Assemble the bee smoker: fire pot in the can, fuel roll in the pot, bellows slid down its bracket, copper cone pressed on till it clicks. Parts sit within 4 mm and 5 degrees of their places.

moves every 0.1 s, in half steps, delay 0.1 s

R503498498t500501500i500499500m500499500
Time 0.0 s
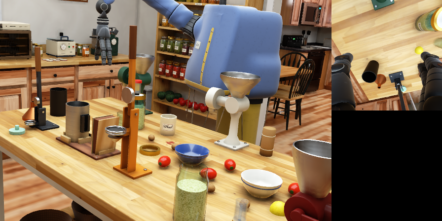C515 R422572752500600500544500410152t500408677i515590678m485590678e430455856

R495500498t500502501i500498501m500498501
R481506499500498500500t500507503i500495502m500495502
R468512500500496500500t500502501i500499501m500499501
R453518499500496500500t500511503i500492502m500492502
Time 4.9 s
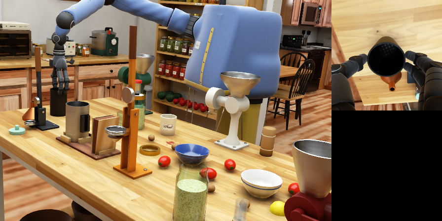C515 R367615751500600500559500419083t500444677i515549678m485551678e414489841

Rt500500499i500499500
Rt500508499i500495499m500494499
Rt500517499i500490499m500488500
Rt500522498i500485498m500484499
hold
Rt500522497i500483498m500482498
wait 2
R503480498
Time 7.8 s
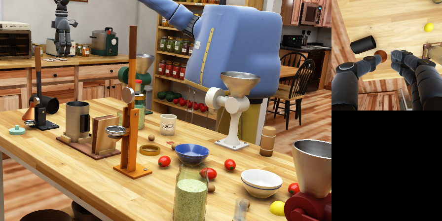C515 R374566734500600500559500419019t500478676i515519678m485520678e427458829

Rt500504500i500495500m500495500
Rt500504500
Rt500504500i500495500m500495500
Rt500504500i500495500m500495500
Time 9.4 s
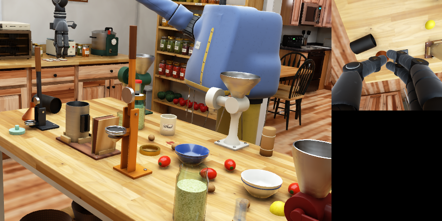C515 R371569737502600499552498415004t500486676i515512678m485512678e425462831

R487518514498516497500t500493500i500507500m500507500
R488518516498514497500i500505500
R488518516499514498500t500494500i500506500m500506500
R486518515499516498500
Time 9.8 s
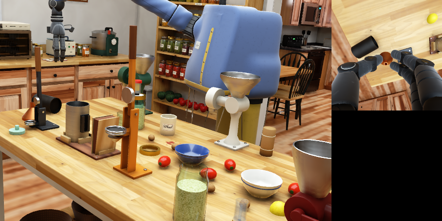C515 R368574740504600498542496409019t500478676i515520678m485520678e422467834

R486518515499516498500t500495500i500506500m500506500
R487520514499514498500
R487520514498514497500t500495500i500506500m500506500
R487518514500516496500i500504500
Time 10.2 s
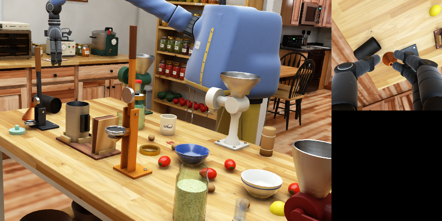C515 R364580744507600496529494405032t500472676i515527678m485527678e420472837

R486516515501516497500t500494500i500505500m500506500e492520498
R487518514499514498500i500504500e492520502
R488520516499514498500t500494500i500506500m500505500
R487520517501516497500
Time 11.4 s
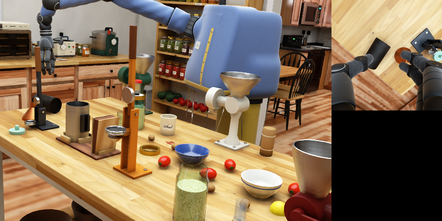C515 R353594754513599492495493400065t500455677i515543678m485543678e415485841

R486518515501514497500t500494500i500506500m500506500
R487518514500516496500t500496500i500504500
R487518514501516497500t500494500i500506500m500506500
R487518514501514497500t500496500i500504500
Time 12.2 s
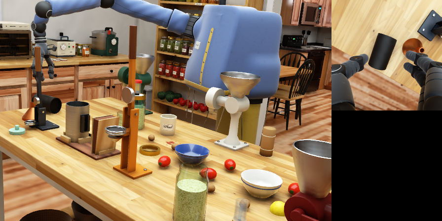C515 R345603761517598490472495404088t500444677i515555678m485555678e412494842

R488520516501514497500t500494500i500506500m500506500
R487518517501514497500t500496500m500504500
R487516514502516496500t500494500i500506500m500506500
R487518514502516496500m500504500
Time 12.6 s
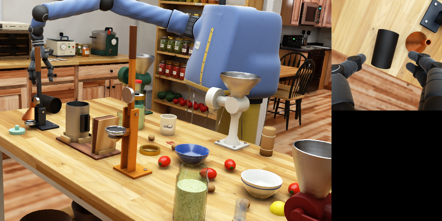C515 R341608765519597488461496408100t500438677i515560678m485560678e411499841

R487520514500514496500t500495500i500506500m500506500
R486518515500514496500i500504500m500504500
R489516513502512496500t500496500i500504500m500504500
R495510507502508499500t500498500i500502500m500502500
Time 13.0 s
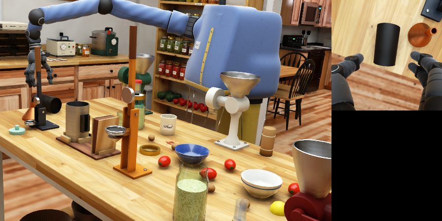C515 R338613768521597486451499413111t500433677i515566678m485566678e410504839

R500504504502506499500t500498500i500502500m500502500
R500502504502504499500
R501500502500502500500
hold
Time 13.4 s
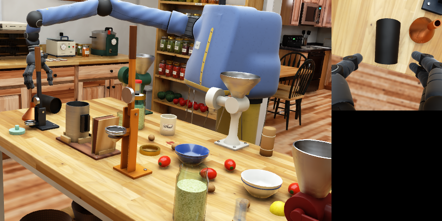C515 R336615769522597487447500415115t500431677i515568678m485568678e410505839

R503498501
hold
hold
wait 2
R507496501
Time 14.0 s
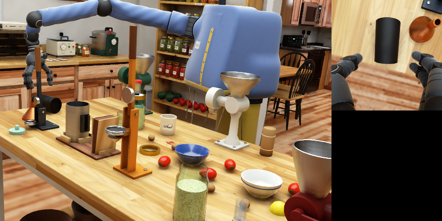C515 R336615769522597486447500415115t500430677i515568678m485568678e410505839

hold
hold
hold
R505512497
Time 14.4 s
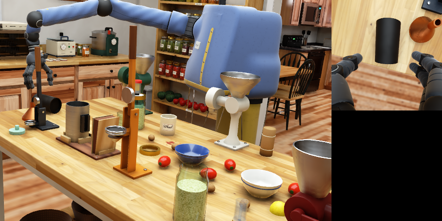C515 R337615770522597486447500415115t500430677i515568678m485568678e410505840

R506528494
R510538494
R510540494500502500500
R513538495
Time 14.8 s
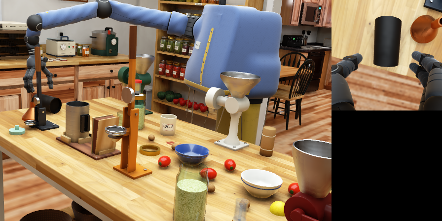C515 R338622769522597487447500415115t500430677i515568678m485568678e409510839

R514534492
R512530493e498522488
R512532493
R512534493
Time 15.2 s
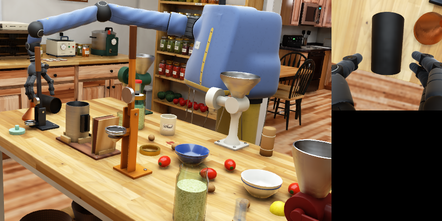C515 R339630767522597486447500415115t500430677i515568678m485568678e409514840

R511532496
R510524497
R508514498
R506506499
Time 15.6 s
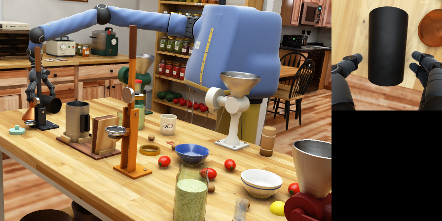C515 R341637766522597486447500415115t500430677i515568678m485568678e408518840

hold
hold
Rt500505500i500497500m500496500
Rt500506500i500496500m500495500
Rm500495500
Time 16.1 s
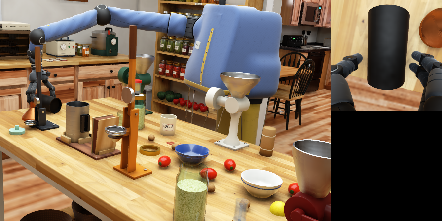C515 R341638766522597486447500415112t500433677i515567678m485567678e408518840

Ri500496500m500495500
Ri500496500m500495500
Rt500501500i500496500m500495500
Rt500502500i500496500m500495500
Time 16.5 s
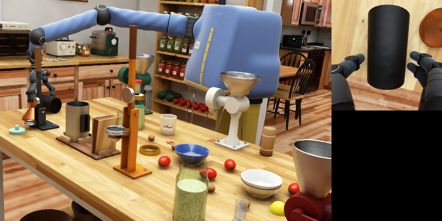C515 R341638766522597486447500415103t500436677i515562678m485561678e408518840

Rt500503500i500496500m500495500
Rt500504500i500496500m500495500
Rt500504500i500496500m500495500
Rt500503500i500496500m500495500
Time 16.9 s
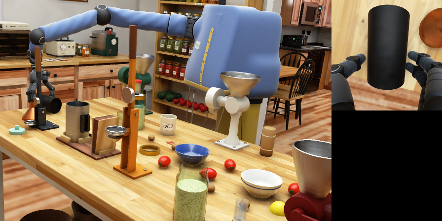C515 R341638766522597486447500415093t500440677i515557678m485554678e408518840

Rt500503500i500495500m500495500
Rt500503500i500495500m500495500
Rt500504500i500495500m500495500
Rt500499500i500495500m500501500
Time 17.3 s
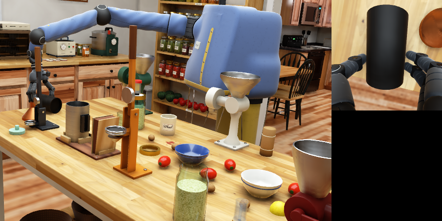C515 R341638766522597486447500415087t500442677i515553678m485551678e408518840

Ri500495500m500501500
Rt500501500i500500499m500499500
Rt500509500i500496500m500493500
Rt500518499i500490499m500487499
Rt500523497i500484498m500484498
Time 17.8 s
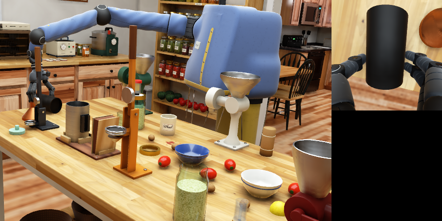C515 R341638766522597486447500415083t500444677i515550678m485550678e408518840

Rt500521498m500484498
R503496498t500522498i500483498m500482498
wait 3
R504480500
R504460500
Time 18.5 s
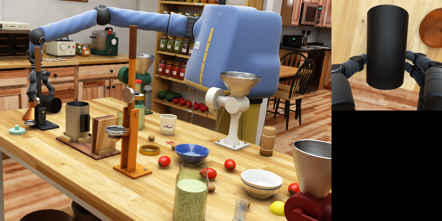C515 R341637766522597486447500415082t500445676i515550678m485550678e408517841

R506434499498496501500
R508420498495492503500e505458509
R515432498487484505500
R523458496481476506500
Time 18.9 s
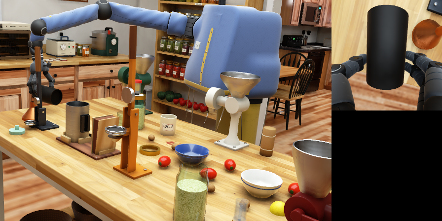C515 R343622766520596482455492411082t500445676i515550678m485550678e409508848

R523476496477474508500
R524482493476474511500
R527488494476474511500
R526490492476474511500
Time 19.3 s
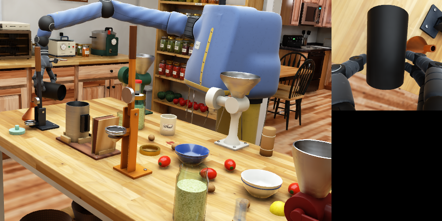C515 R348619764518594471473476407082t500445676i515550678m485550678e411508863

R526492492477474513500
R527492494477474516500
R525492495477474516500e513514559
R523492496477476516500e512514550
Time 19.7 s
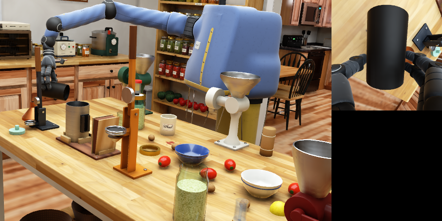C515 R353618763514590458496458409082t500445676i515550678m485550678e414510877

R524492493478476517500
R527494494478476517500
R525494495479476519500
R523492496479478519500
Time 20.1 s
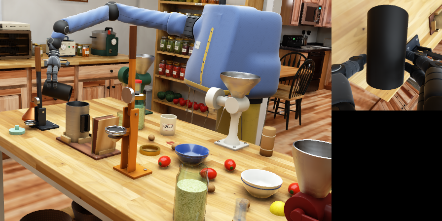C515 R357617761511584447519446418082t500445676i515550678m485550678e417513889

R527492494479478519500
R527492494480478521500
R524492493481478523500
R524492493479480523500e517518539
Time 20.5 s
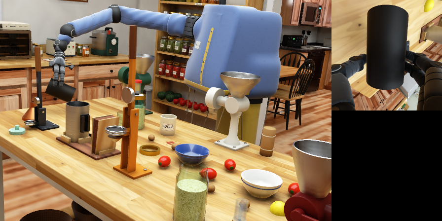C515 R362616760509577436542439432082t500445676i515550678m485550678e421516899

R525494495479480523500
R525492495479480523500
R525492495480482525500
R527494494482482524500
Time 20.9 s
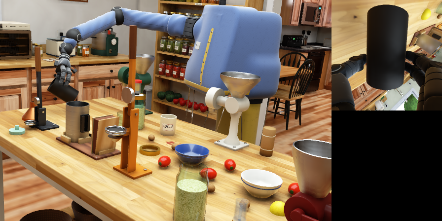C515 R367615759505567426562440450082t500445676i515550678m485550678e425520907

R526494492483482526500
R524494493481484527500
R525494495481486527500e516520528
R525494495481486527500
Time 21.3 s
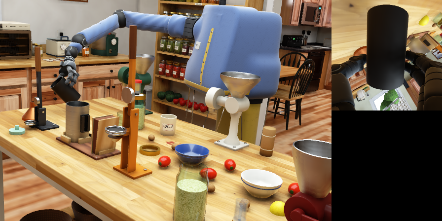C515 R372614757503558418579449466082t500445676i515550678m485550678e428524913

R526492492482486529500
R526496492482486529500
R524494493482488529500
R525494495482488529500
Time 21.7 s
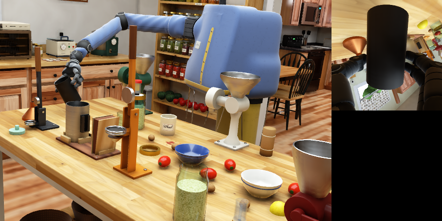C515 R377613756500546411592465482082t500445676i515550678m485550678e431529918

R526494492481488531500
R524496493481490531500e507524508
R522502494483492530500e505522504
R524506493485494527500
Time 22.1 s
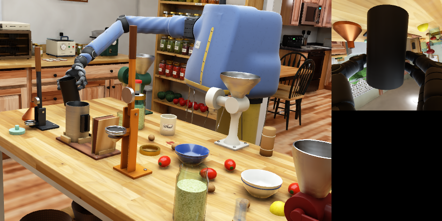C515 R382613754498533406599489494082t500445676i515550678m485550678e432533921

R522516494486496524500
R516524496489496520500
R510532497
R506536499498500504500
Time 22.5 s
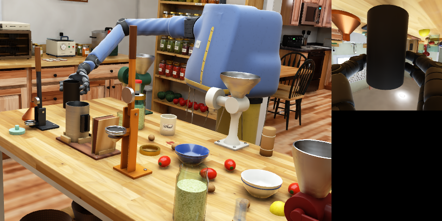C515 R384620753497527404600500497082t500445676i515550678m485550678e432538920

R504534500498500501500
R502526499
R503512498e492504491
Re495498496
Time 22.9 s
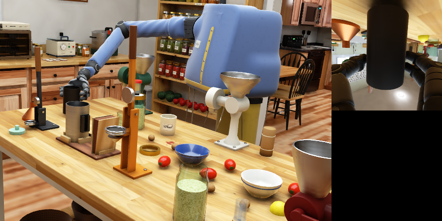C515 R384625753497526403600500497082t500445676i515550678m485550678e431541918

hold
hold
R502498499
R502500499
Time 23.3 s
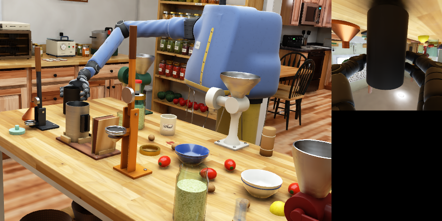C515 R384625753497526404600500497082t500445676i515550678m485550678e431541918

R502504499
R502506499
R503506498
R503506498
